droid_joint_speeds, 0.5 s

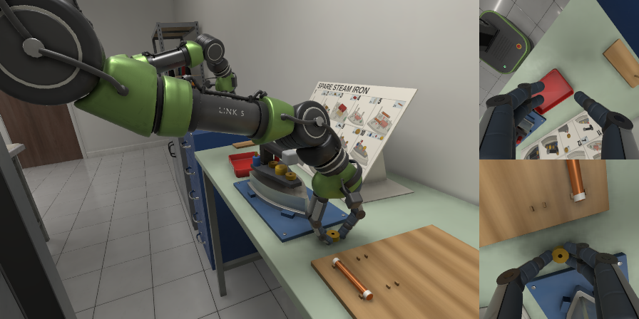R joints -3 5 69 -20 -37 -150, 539 -217 17, 0 0 -100, -97 25 0, 15, tips 0 -17 145, 12 15 147, -12 15 147. L joints 8 -1 103 -20 -67 -148, 512 314 176, 0 0 -100, 80 61 0, 45, tips 0 32 146, 12 -30 147, -12 -30 147. Torso joints 820. Base. Camera 235 -558 344, 31 89 -35, 93 -35 -8

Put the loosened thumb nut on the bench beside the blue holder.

[0.00, 0.00, 0.00, 0.00, 0.00, 0.00, 0.77, 0.000, -0.031, 0.005, 0.000, 0.030, 0.004, 0.000, 0.030, 0.004, -0.53, 0.01, 0.00, -0.03, -0.02, 0.06, 0.64, 0.000, 0.000, 0.000, 0.000, 0.000, 0.000, 0.000, 0.000, 0.000, 0.000, 0.000, 0.000, 0.000]
